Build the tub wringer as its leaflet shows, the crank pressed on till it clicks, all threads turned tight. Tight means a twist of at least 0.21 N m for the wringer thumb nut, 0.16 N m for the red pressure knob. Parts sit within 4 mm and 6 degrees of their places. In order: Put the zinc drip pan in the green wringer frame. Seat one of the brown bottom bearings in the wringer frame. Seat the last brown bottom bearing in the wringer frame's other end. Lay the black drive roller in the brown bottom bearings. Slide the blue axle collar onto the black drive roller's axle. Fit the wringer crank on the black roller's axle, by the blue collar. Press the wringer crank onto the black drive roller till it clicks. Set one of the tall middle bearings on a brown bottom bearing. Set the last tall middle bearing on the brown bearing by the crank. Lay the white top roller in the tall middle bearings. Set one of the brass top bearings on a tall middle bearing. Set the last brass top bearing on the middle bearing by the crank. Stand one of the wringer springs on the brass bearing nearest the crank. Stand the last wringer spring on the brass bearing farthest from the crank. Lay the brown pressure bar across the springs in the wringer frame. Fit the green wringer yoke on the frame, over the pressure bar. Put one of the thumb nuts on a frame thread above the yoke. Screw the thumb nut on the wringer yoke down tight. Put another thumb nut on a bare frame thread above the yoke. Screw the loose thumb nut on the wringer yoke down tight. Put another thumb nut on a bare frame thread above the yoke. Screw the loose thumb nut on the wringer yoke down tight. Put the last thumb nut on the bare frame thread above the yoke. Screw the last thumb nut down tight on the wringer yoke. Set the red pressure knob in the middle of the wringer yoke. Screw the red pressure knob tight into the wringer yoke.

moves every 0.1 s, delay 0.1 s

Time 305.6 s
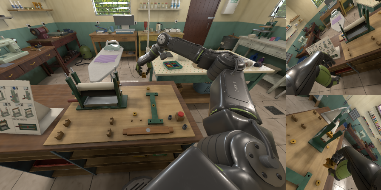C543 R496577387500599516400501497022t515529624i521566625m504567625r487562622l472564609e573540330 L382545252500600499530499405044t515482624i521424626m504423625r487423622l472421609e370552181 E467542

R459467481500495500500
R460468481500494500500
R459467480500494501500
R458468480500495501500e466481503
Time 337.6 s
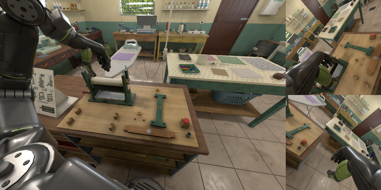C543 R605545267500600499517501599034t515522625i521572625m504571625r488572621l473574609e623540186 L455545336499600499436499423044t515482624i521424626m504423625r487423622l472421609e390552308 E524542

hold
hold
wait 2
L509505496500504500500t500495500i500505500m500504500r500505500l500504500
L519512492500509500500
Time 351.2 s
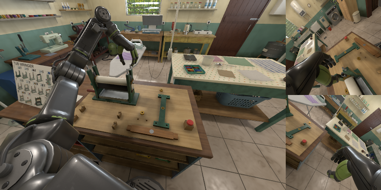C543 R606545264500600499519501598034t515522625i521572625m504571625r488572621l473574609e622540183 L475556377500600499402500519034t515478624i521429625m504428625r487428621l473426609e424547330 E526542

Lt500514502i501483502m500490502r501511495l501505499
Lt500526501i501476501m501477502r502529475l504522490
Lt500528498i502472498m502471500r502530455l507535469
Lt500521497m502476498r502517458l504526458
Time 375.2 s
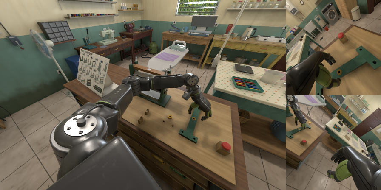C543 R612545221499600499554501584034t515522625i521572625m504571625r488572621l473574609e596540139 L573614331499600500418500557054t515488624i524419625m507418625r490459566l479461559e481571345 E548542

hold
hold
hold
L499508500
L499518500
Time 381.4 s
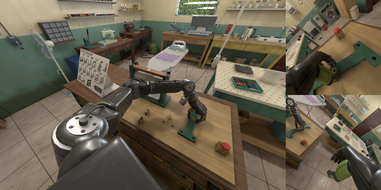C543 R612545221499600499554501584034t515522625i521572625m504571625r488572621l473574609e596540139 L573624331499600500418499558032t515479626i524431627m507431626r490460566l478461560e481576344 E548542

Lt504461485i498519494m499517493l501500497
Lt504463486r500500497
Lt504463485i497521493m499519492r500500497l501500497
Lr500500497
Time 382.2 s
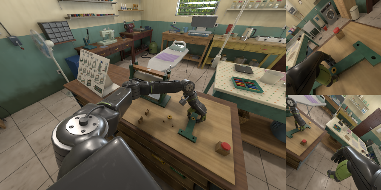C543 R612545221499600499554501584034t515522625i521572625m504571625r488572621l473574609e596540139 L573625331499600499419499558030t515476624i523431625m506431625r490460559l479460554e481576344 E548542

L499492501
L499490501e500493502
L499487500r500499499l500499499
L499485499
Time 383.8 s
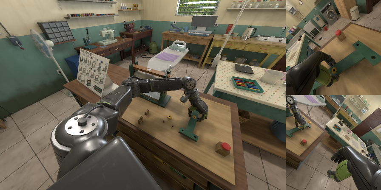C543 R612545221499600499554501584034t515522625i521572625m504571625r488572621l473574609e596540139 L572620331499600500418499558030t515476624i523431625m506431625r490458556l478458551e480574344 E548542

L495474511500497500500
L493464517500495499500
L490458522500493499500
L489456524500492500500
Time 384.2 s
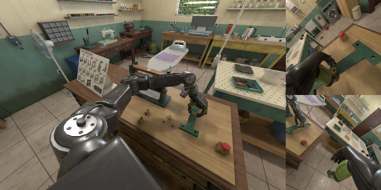C543 R612545221499600499554501584034t515522625i521572625m504571625r488572621l473574609e596540139 L571612335499600499416499555030t515476624i523431625m506431625r490458556l478458551e478570346 E548542

L489455524500492500500
L489456524500493500500e496478504
L490456524500493500500e497477503
L490456524501493500500e498477502
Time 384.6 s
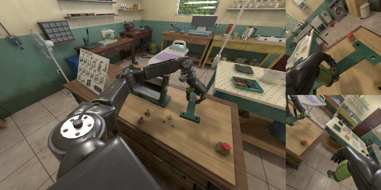C543 R612545221499600499554501584034t515522625i521572625m504571625r488572621l473574609e596540139 L567595346499600499410500545030t515476624i523431625m506431625r490458556l478458551e475562348 E548542

L490456523501492500500
L489456523500492500500
L489456523500493500500
L489456523500493500500
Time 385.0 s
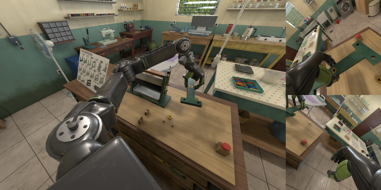C543 R612545221499600499554501584034t515522625i521572625m504571625r488572621l473574609e596540139 L563578357499600499406499534030t515476624i523431625m506431625r490458556l478458551e473553348 E548542

L488457523501492500500
L483460523501488501500t503463485r500499500
L477464523501484501500
L469471523501479500500e478485501
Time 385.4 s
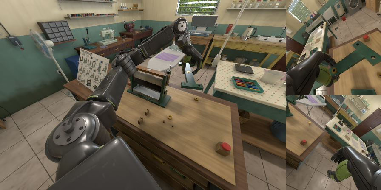C543 R612545221499600499554501584034t515522625i521572625m504571625r488572621l473574609e596540138 L558562367499600499402499521030t515476624i523431625m506431625r490457556l478458551e474545348 E548542

L462478521501475500500e467490501
L458485518501473500500e464495501
L457490516500472500500e463499499
L457492515500472500500
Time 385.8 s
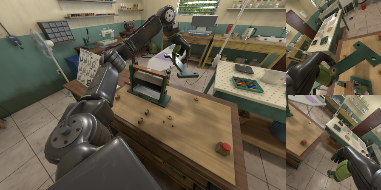C543 R612545220499600499554501584034t515522625i521572625m504571625r488572621l473574609e596541138 L543554377498600500401498486030t514476624i523431625m506431625r490457556l478458551e460542348 E548542

L458492514501472500500
L458491514501472501500
L458492514500472501500
L458492514501471500500
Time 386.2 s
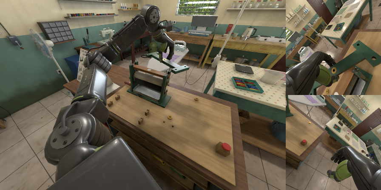C543 R612545221499600499554501584034t515522625i521572625m504571625r488572621l473574609e596541138 L525553384498600500416498446030t514476624i523431625m506431625r490457556l478458551e445543347 E548542

L460493513501473500500
L470499509500480501500
L482504505500488501500
L493503501500494501500
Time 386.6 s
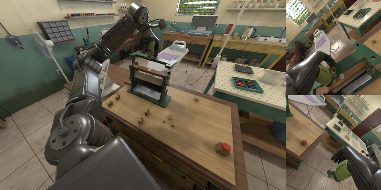C543 R612545221499600499554501584034t515522625i521572625m504571625r488572621l473574609e597541138 L509553390498600500442499419030t514476624i523431625m506431625r490457556l478458551e436544344 E548542

hold
hold
L500494497501501500500
hold
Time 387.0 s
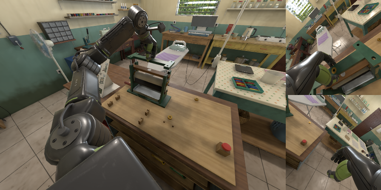C543 R612545221499600499554501584034t515522625i521572625m504571625r488572621l473574609e596541138 L507555391497600499446498416030t514476624i523431625m506431625r490457556l478458551e435544344 E548542

L499494498
L500495498
L500498497500499500500
L499502497500498499500
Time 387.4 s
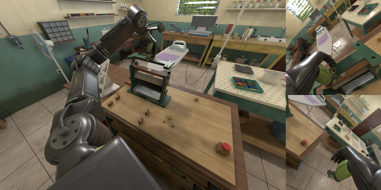C543 R612545221499600499554501584034t515522625i521572625m504571625r488572621l473574609e596541138 L507555391497600500446498416030t514476624i523431625m506431625r490457556l478458551e435544344 E548542

L499503497
L499501497
L500501498
L500500498
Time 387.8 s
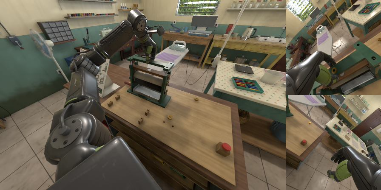C543 R612545221499600499554501584034t515522625i521572625m504571625r488572621l473574609e596541138 L507558391498600500447499415030t514476624i523431625m506431625r490457556l478458551e433546343 E548542

L500498498
hold
hold
hold
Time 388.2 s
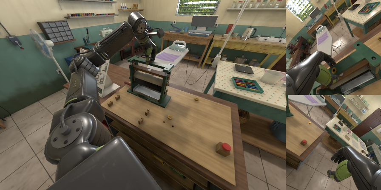C543 R612545221499600499554501584034t515522625i521572625m504571625r488572621l473574609e596541138 L507560391498600500447499415030t514476624i523431625m506431625r490457556l478458551e433546343 E548542

hold
L500494496
L501494496
hold
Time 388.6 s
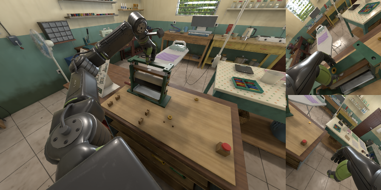C543 R612545221499600499554501584034t515522625i521572625m504571625r488572621l473574609e596541138 L507560391498600499447499415030t514476624i523431625m506431625r490457556l478458551e433546343 E548542

hold
hold
L500500497501500500500
L500506497
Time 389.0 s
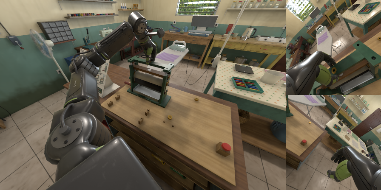C543 R612545221499600499554501584034t515522625i521572625m504571625r488572621l473574609e596541138 L507560391498600500447499415030t514476624i523431625m506431625r490457556l478458551e433546343 E548542

L500509497
L500511498t504472490i499516495m500515494
L500506498t501490498i500505499m500505498
Lt500501500i500499500m500499500
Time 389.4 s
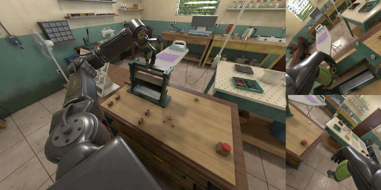C543 R612545221499600499554501584034t515522625i521572625m504571625r488572621l473574609e596541138 L507566391498600500447499415030t514476624i524431625m506431625r490457556l478458551e431548342 E548542

Lt500503500i499497500m499497500
L500497497500500501500t500504500i499495500m500495500
Lt500509500i500490500m500491500r500502503l501502503
Lt500506500r500501503l501503505
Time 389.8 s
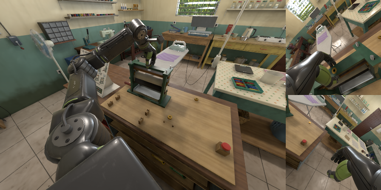C543 R612545221499600499554501584034t515522625i521572625m504571625r488572621l473574609e596541139 L507565391498600501447500415039t514480624i523426626m506426625r490457556l478458551e431548343 E548542

Lt501503500i501498500m500498500r500502507l501502506
Lr500500504
Lt501499500r500500504l500500504
Lr500500502l500500502
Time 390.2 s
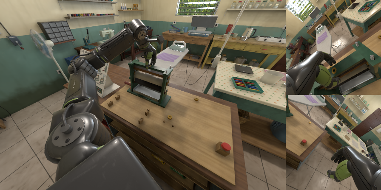C543 R612545221499600499554501584034t515522625i521572625m504571625r488572621l473574609e596541139 L507565391498600500447499415048t515485624i524422626m506422626r490459563l479461557e431548343 E548542

Lr500500502l500500502
hold
Lr500501501
Lr500501501
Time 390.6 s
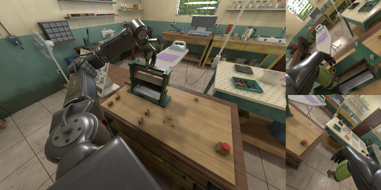C543 R612545221499600499554501584034t515522625i521572625m504571625r488572621l473574609e596540139 L507565391498600500447499415047t515484624i524422626m506422626r490459565l478461559e431548343 E548542

L499500500
L499500501r500500501
hold
hold
hold
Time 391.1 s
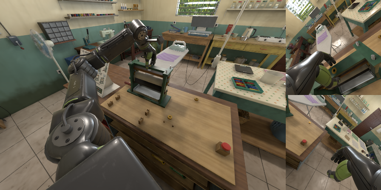C543 R612545221499600499554501584034t515522625i521572625m504571625r488572621l473574609e596540139 L507565391498600500447499415047t515484624i524422626m506422626r490460566l478461560e431548343 E548542

E491500
E470500
E445500
E432500
E442500
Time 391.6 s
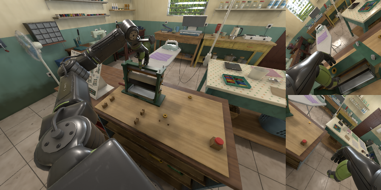C543 R612545233499600499546501589034t515522625i521572625m504571625r488572621l473574609e605540150 L491565392498600500456499410047t515484624i524422626m506422626r490460566l478461560e420548336 E542542

hold
hold
hold
hold
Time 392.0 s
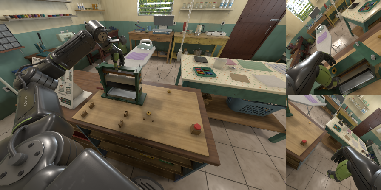C543 R609545255500600499527501596034t515522625i521572625m504571625r488572621l473574609e618540172 L458565387498600500474499403047t515484624i524422626m506422626r490460566l478461560e400548319 E531542

hold
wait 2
L500488499t500504500i500496500m500496500
L503476498t500499500i500501500m500501500e507491505
L514471497t500493499i500505499m500504499r500500499l501500499e515485510
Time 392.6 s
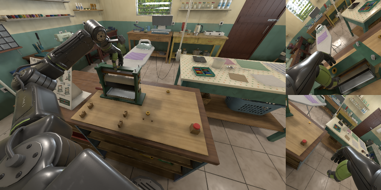C543 R608545256500600499527501596034t515522625i521572625m504571625r488572621l473574609e618540173 L458564387498600500475499403048t515485624i524422626m506422626r490460566l478461560e400548319 E530542

L527472496t500495500i500505500m500505500r500501500l501500500e523485515
L541478494t501488498i499505499m500506498r500500499l500500499
L550485494t500501500i499500500m501500500r500500501l500500501
L552496495500501500500i500499500m500500501
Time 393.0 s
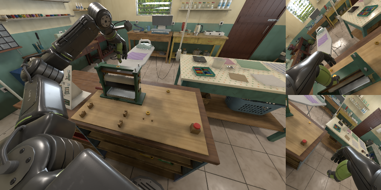C543 R609545256500600499527501596034t515522625i521572625m504571625r488572621l473574609e618540173 L469552386498600500475499403037t515479624i524426625m506426625r490460566l479461559e409541325 E530542

L551505497500502500500t499505501
L547517501500503500500i501500500
L543527504500504499500
L539534506500504499500e522508509
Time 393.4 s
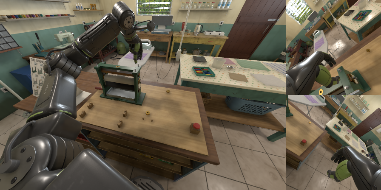C543 R608545256500600499527501596034t515522625i521572625m504571625r488572621l473574609e618540173 L490555385497600499472499404040t515481624i524425625m506426626r490460567l479461560e423540332 E530542

L537537507500505499500
L535538508500505499500
L535538508500504499500
L535538508501504499500
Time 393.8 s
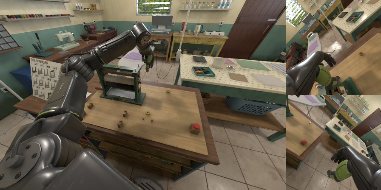C543 R608545256500600499527501596034t515522625i521572625m504571625r488572621l473574609e618540173 L507571388498600499466498406040t515481624i524426625m506426626r490460567l479461560e433545335 E530542

L535538507501505499500
L535538507500505499500
L535538508500504499500
L535538508501504499500e533513501
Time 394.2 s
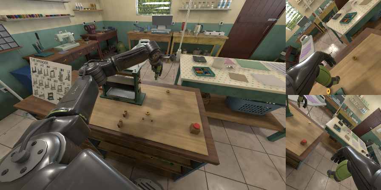C543 R608545256500600499527501596034t515522625i521572625m504571625r488572621l473574609e617540173 L523588392499600499459498409040t515481624i524426625m506426626r490460567l479461560e445552337 E530542

L535537508501505499500
L535536508501505499500
L533537508500504500500
L527530507500503500500
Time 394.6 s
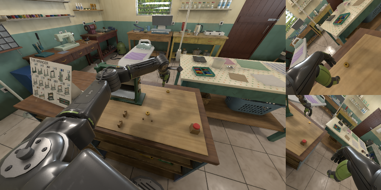C543 R608545255500600499527501596034t515522625i521572625m504571625r488572621l473574609e617541173 L538605395499600499453499412040t515481624i524426625m506426626r490460567l479461560e460558337 E530542

L519521504501502499500
L508510502
L501502501
hold
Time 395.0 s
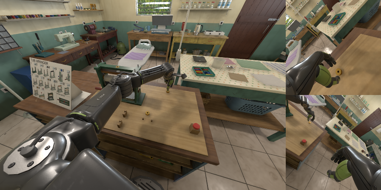C543 R608546255499600499527501596034t515522625i521572625m504571625r488572621l473574609e617541173 L547615397499600499450499413040t515481624i524426625m506426626r490460567l479461560e471563334 E530542

hold
hold
hold
L498508500500501500500
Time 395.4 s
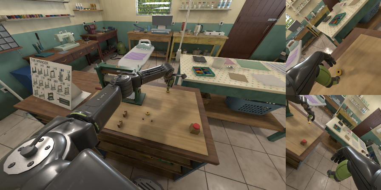C543 R608545255500600499527501596034t515522625i521572625m504571625r488572621l473574609e617541173 L548615398499600499450499413040t515481624i524426625m506426626r490460567l479461560e472563334 E530542

L498517501
L497521501
L498518500
L498512500
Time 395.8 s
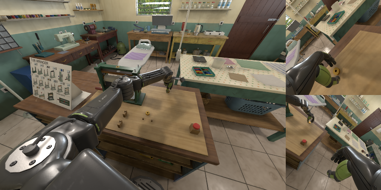C543 R608545255500600499527501596034t515522625i521572625m504571625r488572621l473574609e617541173 L547622398499600499449499414040t515481624i524426625m506426626r490460567l479461560e472566333 E530542

hold
hold
L498498499500500501500t500494500i500505500m500506499
Lt500489500i500511500
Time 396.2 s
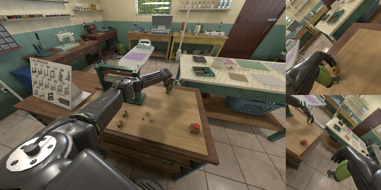C543 R608545255500600499527501596034t515522625i521572625m504571625r488572621l473574609e617541173 L547624398499600499449499414040t515481624i524426625m506426626r490460567l479461560e473568333 E530542

Lt500490500m500506500
Lt500496500i500505500m500505500
Lt500501500i499500500m500505500
Lt501494498i499504499m500502499r500500499l500500499
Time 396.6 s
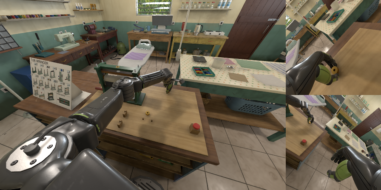C543 R608545255500600499527501596034t515522625i521572625m504571625r488572621l473574609e617541173 L547624398498600499449498414023t515473625i524435625m506434625r490460567l479461560e473568333 E530542

Lt502481494i498510497m500506497r500500497l500500497
Lt502479493i499510497m500507496l501500497
Lt502483495m500506497r500500497
Lm500506498r500500497l501499498
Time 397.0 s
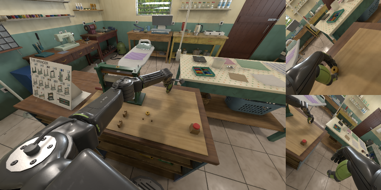C543 R608545255500600499527501596034t515522625i521572625m504571625r488572621l473574609e617541173 L547624398498600499449498414019t515470623i524435625m506435624r490460564l479461557e473568333 E530542

Lt502485496l501500498
Lt501486496r500500497l500500498
Lm500505498r500500497l500500498
Lt501487497i498508498l500500498
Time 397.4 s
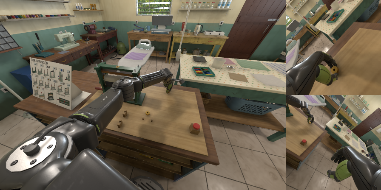C543 R608545255500600499527501596034t515522625i521572625m504571625r488572621l473574609e617540173 L547624398498600499449498414019t515470624i524435625m506435624r490460561l479460555e473568333 E530542

Lt502488497r500499497l500499498
L498499500m500504499l500499498
Lt502489497l500499498
L498499499i499507498r500499499
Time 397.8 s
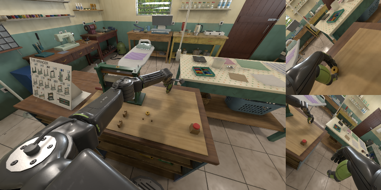C543 R608545255500600499527501596034t515522625i521572625m504571625r488572621l473574609e617541173 L547624398498600499449499414020t515470624i524435625m506435625r490459558l478459552e473568333 E530542

Lt501490497l500499499
Lr500499499
Lt501491498m500503499r499499499
L498493500r499499499
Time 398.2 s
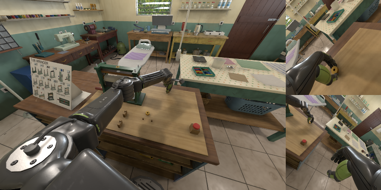C543 R608545255500600499527501596034t515522625i521572625m504571625r488572621l473574609e617541173 L547624398498600499449498414020t515471624i524435625m506435625r490458557l478458551e473568333 E530542

L497482500t502490497
L491470499500501501500
L480461499499502503500
L472456499497504505500t501489497m499504498r500499500e480476507
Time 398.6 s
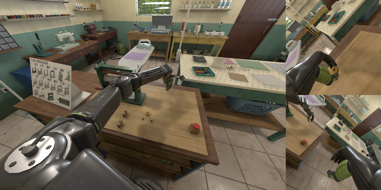C543 R608545255499600499527501596034t515522625i521572625m504571625r488572621l473574609e617541173 L544616398497600499449498414020t515471624i524435625m506435625r490458556l478458551e471565334 E530542

L468453499497505506500t501488497i499508498e481472507
L467453499497505506500t502485496i499509497m500505498
L467453499496505505500t502483495i499510497m500506498
L467452499496506504500t502482495i498511497
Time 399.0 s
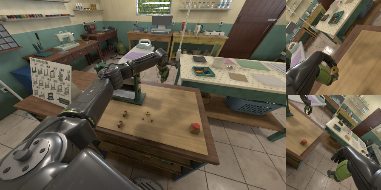C543 R608545255500600499527501596034t515522625i521572625m504571625r488572621l473574609e617540173 L531596398489599496444490418019t515470624i524436625m506436624r490457556l478458551e461554337 E530542

L467452499496507503500t502483495
L466453499496508502500
L466453499496508502500t502485496i498510497
L466453499497509501500t501489497i499509498m500504499
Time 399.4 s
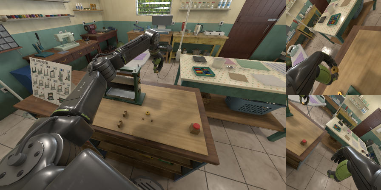C543 R608545255500600499527501596034t515522625i521572625m504571625r488572621l473574609e617540173 L517576398484598491436483425019t515470624i524435626m506435625r490457556l478458551e454545337 E530542

L466453499497510500500t501488496i499509497
L464456499498511499500t501492498i499507498m500502499e490477496
L459461499498512498500t501493498i499506498e486480495
L452472499499512497500e477489496
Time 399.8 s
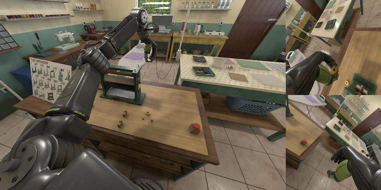C543 R608545255500600499527501596034t515522625i521572625m504571625r488572621l473574609e617540173 L503557398484598491425481437020t514470624i524436625m506435625r490457556l478458551e449536336 E530542

L446485498499513496500t502492498
L442494498500513495500t502489497i499507498m500503499
L442497498501514494500
L442498497502515494500t502488497i498508498m500504499
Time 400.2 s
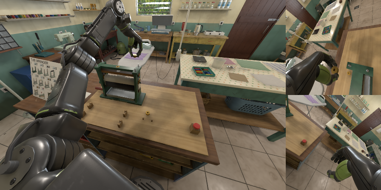C543 R608545256500600499527501596034t515522625i521572625m504571625r488572621l473574609e618540173 L480551398489599493413486453020t515471624i525436625m506435624r490457556l478458551e436535334 E530542

L443498497503515494500t502487497
L449498497503513495500i498509498
L460497497502510496500
L475497497501507497500
